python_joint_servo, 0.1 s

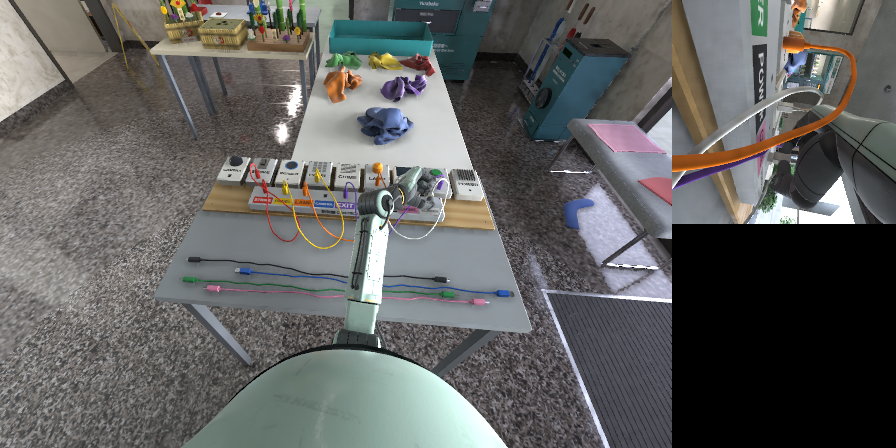R joints 4 22 95 -45 -57 -23, 743 -216 68, 14 -87 -47, 98 8 16, 1, tips 21 41 129, 25 68 132, 8 54 75, -14 52 67. Torso joints 503. Base. Camera 106 9 678, 63 7 -77, 11 -99 0
arm.servo_j([0.071, 0.381, 1.657, -0.791, -0.996, -0.405])
arm.gripper.move(0.001)
arm.move_thumb(0.021, 0.041, 0.129)
arm.move_index(0.025, 0.068, 0.132)
arm.move_middle(0.008, 0.054, 0.075)
arm.move_ring(-0.014, 0.052, 0.067)
torso.move(0.503)
base.move(0.000, 0.000, 0.000)

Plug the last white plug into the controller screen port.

arm.servo_j([0.071, 0.378, 1.656, -0.793, -0.992, -0.402])
arm.gripper.move(0.000)
arm.move_thumb(0.024, 0.051, 0.124)
arm.move_index(0.027, 0.056, 0.126)
